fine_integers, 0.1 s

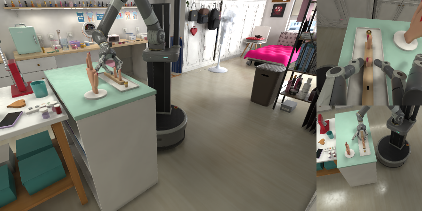R 487 -210 890, 52 48 -71, 71 -71 4, 28, tips 0 -27 176, 30 123 158, 0 24 178, -30 124 157. Camera 1549 259 1238, -87 -15 -48, -16 99 -2
48747,-21042,89041,-24702,-10464,-10458,2772,0,-2707,17584,3034,12340,15823,0,2395,17843,-3034,12421,15721

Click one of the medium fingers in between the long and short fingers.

48744,-21036,89046,-24705,-10460,-10456,1803,0,-2204,17584,3034,12513,15656,0,1793,17843,-3034,12360,15729
